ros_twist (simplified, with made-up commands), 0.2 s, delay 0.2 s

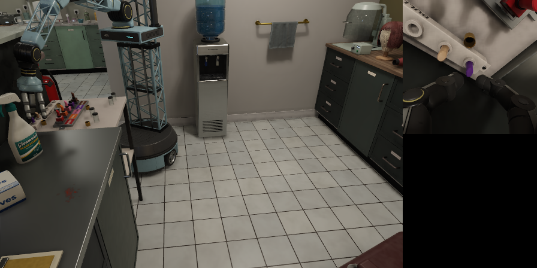R 988 138 945, 25 -8 -97, 40 91 3, 18, tips 0 -22 176, 30 125 156, 0 20 178, -30 124 158. Base. Camera 1719 1396 1486, -78 -37 -50, -41 91 -2

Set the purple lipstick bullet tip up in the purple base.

twist: {linear: {x: 0.003, y: 0.002, z: -0.071}, angular: {x: 0.00, y: 0.00, z: 0.00}}
gripper: {position: 0.018}
thumb: {thumb_x: 0.000, thumb_y: 0.000, thumb_z: 0.000}
index: {index_x: 0.000, index_y: 0.000, index_z: 0.000}
middle: {middle_x: 0.000, middle_y: 0.000, middle_z: 0.000}
ring: {ring_x: 0.000, ring_y: 0.000, ring_z: 0.000}
cmd_vel: {linear: {x: 0.000, y: 0.000}, angular: {z: 0.00}}
